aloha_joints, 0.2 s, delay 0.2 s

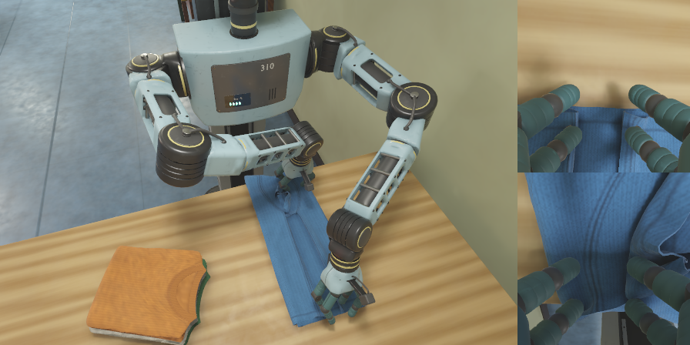R joints 95 -2 -109 106 -82 66 14, 256 90 844, -14 3 -99, 0 -100 -3, 34, tips 18 -25 131, 19 25 131, -19 25 131, -19 -25 131. L joints 91 19 -111 76 -108 51 -20, 627 52 851, 46 -13 -88, 0 -99 14, 35, tips 19 26 131, 19 -25 131, -19 -25 131, -19 25 131. Torso joints 660. Base. Camera 711 -173 1567, -57 19 -80, 30 95 1
[1.590, 0.335, -1.929, 1.330, -1.879, 0.885, -0.356, 0.31, 0.019, 0.026, 0.131, 0.019, -0.025, 0.131, -0.019, -0.025, 0.131, -0.019, 0.025, 0.131, 1.666, -0.038, -1.900, 1.851, -1.434, 1.154, 0.246, 0.30, 0.018, -0.025, 0.131, 0.019, 0.025, 0.131, -0.019, 0.025, 0.131, -0.019, -0.025, 0.131, 0.660, 0.000, 0.000, 0.000]

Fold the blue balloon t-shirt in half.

[1.640, 0.367, -1.921, 1.346, -1.816, 0.974, -0.433, 0.34, 0.019, 0.028, 0.131, 0.019, -0.027, 0.131, -0.019, -0.028, 0.131, -0.019, 0.028, 0.131, 1.675, -0.044, -1.867, 1.831, -1.444, 1.139, 0.238, 0.32, 0.018, -0.027, 0.131, 0.019, 0.026, 0.131, -0.019, 0.026, 0.131, -0.019, -0.026, 0.131, 0.660, 0.000, 0.000, 0.000]
